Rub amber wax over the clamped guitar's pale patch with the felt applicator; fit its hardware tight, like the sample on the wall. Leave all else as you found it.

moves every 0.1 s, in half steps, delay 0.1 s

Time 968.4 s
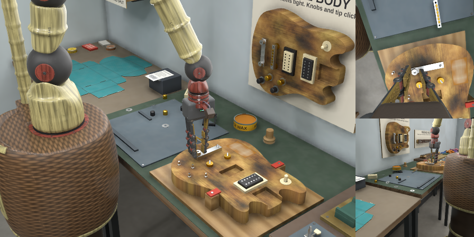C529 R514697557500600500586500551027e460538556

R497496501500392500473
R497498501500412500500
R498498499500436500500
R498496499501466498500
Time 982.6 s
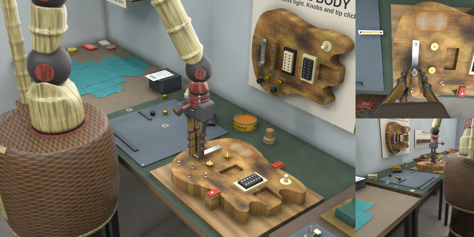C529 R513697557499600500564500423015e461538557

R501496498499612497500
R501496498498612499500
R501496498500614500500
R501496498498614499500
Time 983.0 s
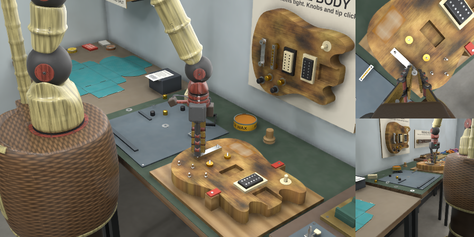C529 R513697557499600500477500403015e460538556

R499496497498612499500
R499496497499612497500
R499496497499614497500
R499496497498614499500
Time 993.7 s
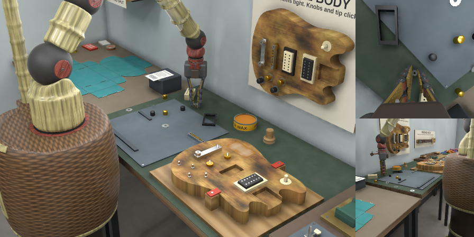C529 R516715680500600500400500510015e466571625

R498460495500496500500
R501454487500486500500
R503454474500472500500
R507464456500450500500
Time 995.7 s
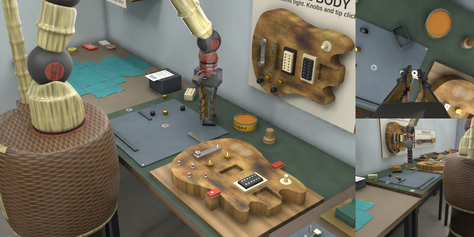C529 R525695613499600500591501458015e465545586

R509486418500402500500
R511486419500402500500
R511486419498402499500
R509488418498402499500
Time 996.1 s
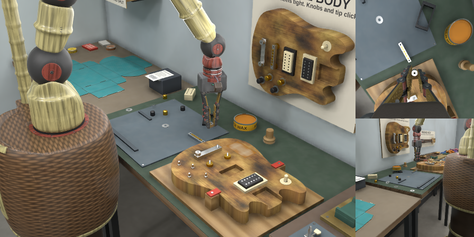C529 R527693595500600500596500529015e465542576

R511488419500402500500
R510492421500406500500
R510494425498410499500
R506500439498424499500
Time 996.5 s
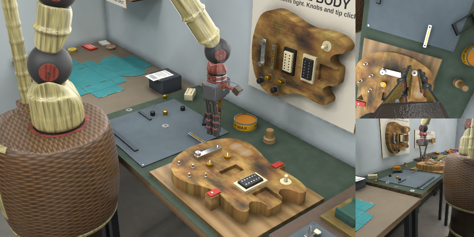C529 R529692578500600501554500584015e465540567

R504504456498444499500
R501506473498466499500
R500504488500484500500
R497500496500494500500
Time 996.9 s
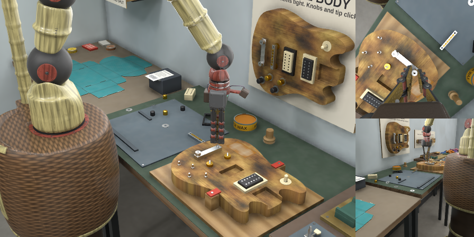C529 R530693569500600500520500598015e466541562

hold
hold
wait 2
R499498502
R498498503
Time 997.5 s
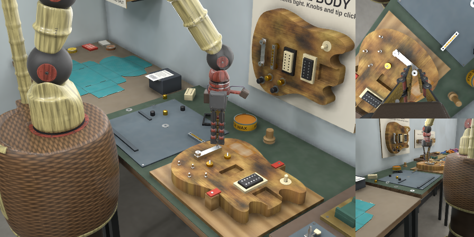C529 R530693569500600500518500598015e466541562

R496498503
hold
hold
hold
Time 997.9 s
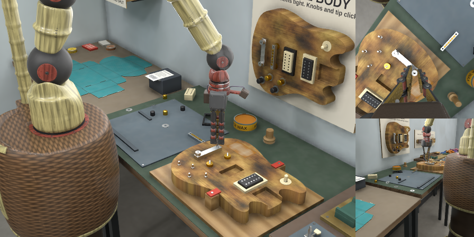C529 R530693569500600500518500598015e466541562

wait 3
R497498501
R497502501
R497506501
R497508501
R497506501
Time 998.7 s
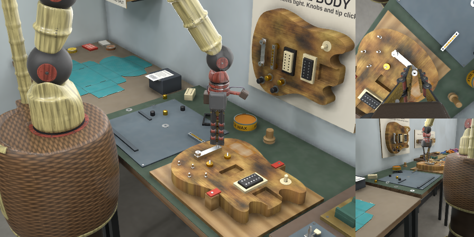C529 R530694569500600500518500598015e467541563

R498506499
R498504499
hold
hold
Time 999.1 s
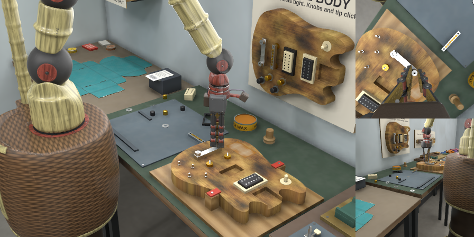C529 R530697569500600500518500598015e468543563

R498496499500522500500
R498496499500550500500
R500496500498578499500
R500496500498598499500
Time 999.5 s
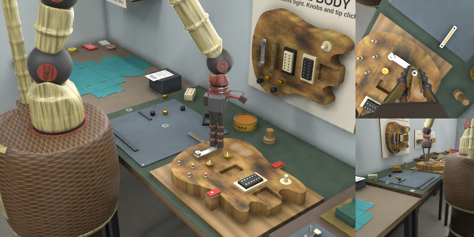C529 R530697569500600500536500593015e468543563

R498496499500608500500
R498496499500610500500
R498496499500610500500
R498496499500610500500
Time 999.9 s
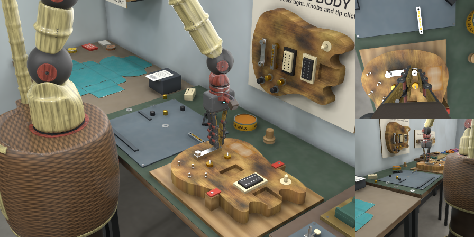C529 R530697569500600500586500551015e468543563

R498496499500610500500
R498496499498610499500
R498496499498610499500
R498496499500610500500
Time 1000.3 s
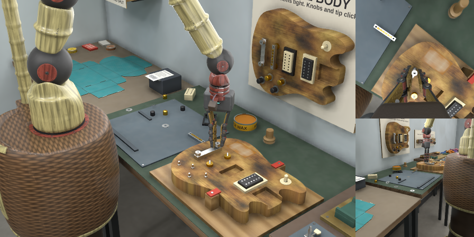C529 R530697569500600500593500462015e468543563

R498496499500610500500
R498496499500610500500
R498496499500610500500
R497498501500610500500
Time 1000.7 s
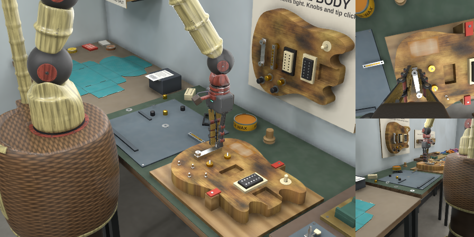C529 R530697569500600500535500406015e468543563

R497498501500610500500
R497498501498610499500
R497498501498610499500
R497498501500610500500
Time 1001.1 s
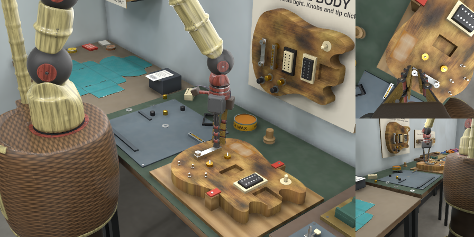C529 R530697569500600500465500406015e469543563

R497498501500610500500
R497498501498610499500
R497498501498610499500
R497498501501610498500
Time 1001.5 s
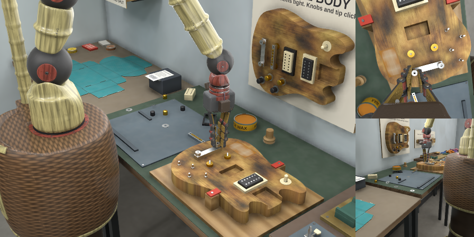C529 R530697569500600500404500472015e468543563

R499498502501612498500
R499498502500612500500
R499498502498610499500
R499498502498606499512
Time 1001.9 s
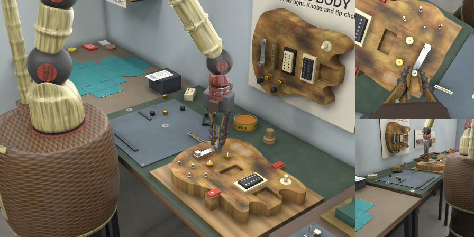C529 R530697569500600500415500552015e468543563

R500498500500588500500
R500498500501560498500
R498498499501510498500
R498498499500462500500
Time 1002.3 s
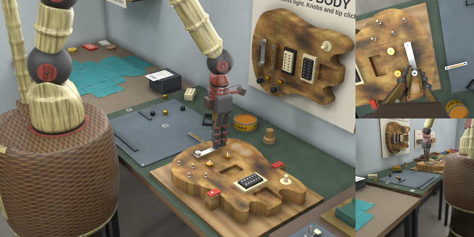C529 R530697569500600500463500593016e468543563

R498496499500424500500
R497496501500400500500
R496496500500390500500
R498496499500390500500
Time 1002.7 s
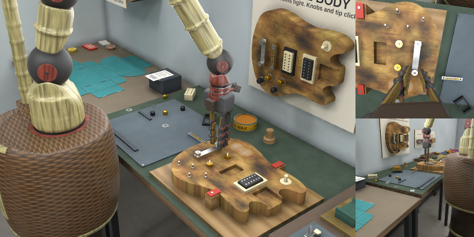C529 R530697569500600500424500565027e468543563

R498496499500390500500
R498496499502388501500
R498496499502388501500
R498496499500390500500
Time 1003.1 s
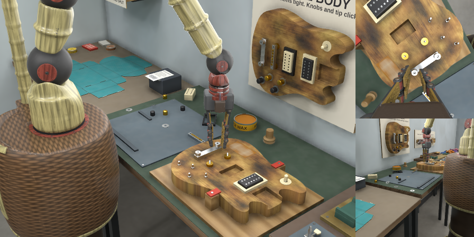C529 R530697569500600500401500487027e468543563

R498496499500390500500
R498496499500388500500
R498498499500388500500
R497498501502388501500
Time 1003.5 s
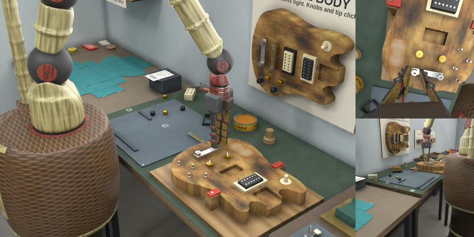C529 R530697569500600500443500418027e468543563

R497496501502390501500
R498496499500390500500
R498496499500388500500
R500498500500388500500
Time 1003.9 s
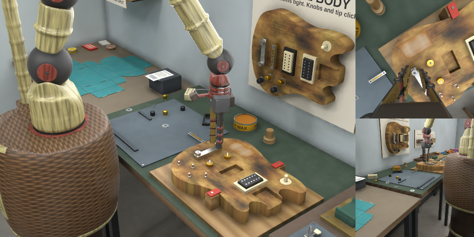C529 R530697569500600500522500402027e468543563

R500496500501390498500
R497496501500390500500
R497496501500388500500
R497498501500388500500
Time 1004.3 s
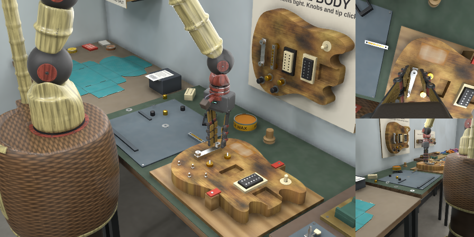C529 R530697569500600500587500451027e468543563

R498498499500390500500
R497496501500390500500
R497496501500388500500
R497496501500388500500
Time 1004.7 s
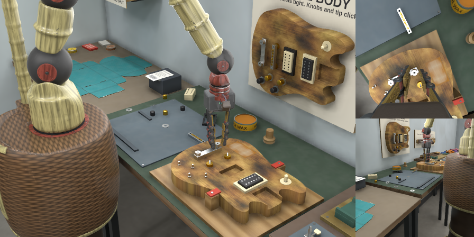C529 R530697569500600500598500521027e468543563

R498496499502388501500
R498496499502392501473
R498498499500412500500
R497498501501438498500
